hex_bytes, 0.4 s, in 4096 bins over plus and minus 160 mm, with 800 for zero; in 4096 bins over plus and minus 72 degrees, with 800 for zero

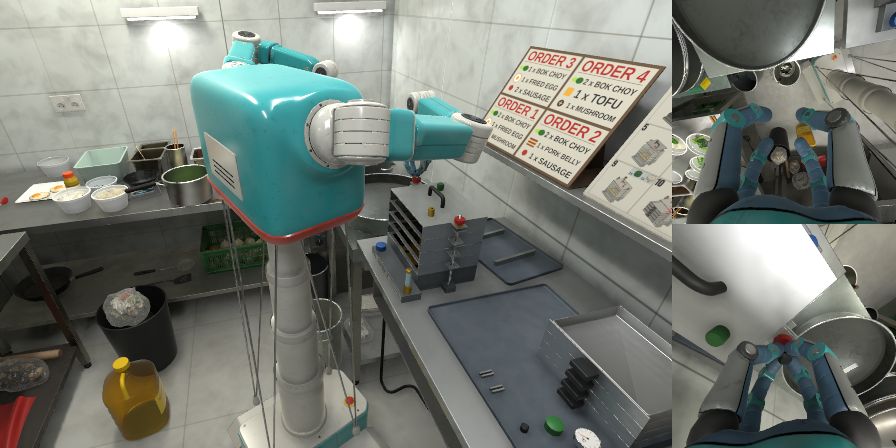R 245 483 1111, 2 100 1, -27 0 96, 7, tips 0 -9 122, 10 0 122, 0 12 122, -11 0 121. L -40 425 1315, 0 100 0, 75 0 -66, 40, tips 0 26 123, 26 0 123, 0 -27 123, -27 0 123. Base. Camera 746, -1 52 86, 100 2 0

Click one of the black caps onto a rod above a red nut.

7F38057E7800800800FFF800800800800800800800800800800800800800800800800800800AFB800800800800800800800800800800800800800800800
